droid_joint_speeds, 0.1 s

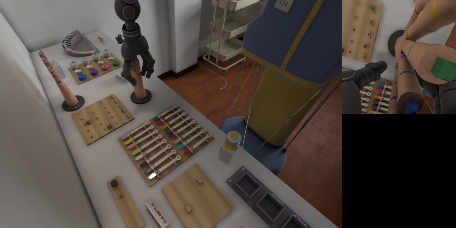R joints 123 41 -128 121 -68 12 -36, 662 -261 920, 2 -6 -100, -94 -34 0, 47, tips 0 -36 177, 15 34 178, -15 34 178. Torso joints 614. Base. Camera 853 332 1365, -32 -58 -75, -85 53 -5

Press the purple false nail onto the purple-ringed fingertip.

[-0.05, -0.01, 0.00, 0.00, 0.02, -0.05, 0.01, 0.69, 0.000, 0.000, 0.000, 0.000, 0.000, 0.000, 0.000, 0.000, 0.000, 0.000, 0.000, 0.000, 0.00]
